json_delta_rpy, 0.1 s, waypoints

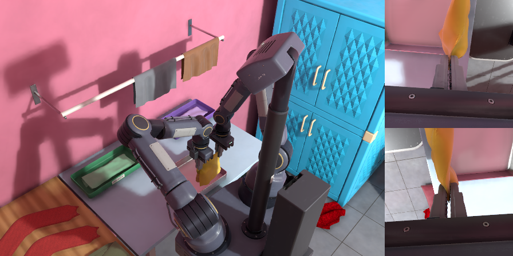R 342 -214 177, 4 0 -100, 100 -2 4, 4. L 345 -97 176, 2 0 -100, -100 3 -2, 2. Base. Camera -445 721 1351, 54 -53 -65, -69 -72 2

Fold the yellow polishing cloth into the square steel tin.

{"right": {"position": {"x": -49.7, "y": 5.8, "z": 0.0}, "rotation": {"roll": -0.2, "pitch": 4.5, "yaw": -0.3}, "grip": 0.00}, "left": {"position": {"x": -42.4, "y": -1.1, "z": 0.0}, "rotation": {"roll": 0.1, "pitch": 4.2, "yaw": 0.0}, "grip": 0.00}}
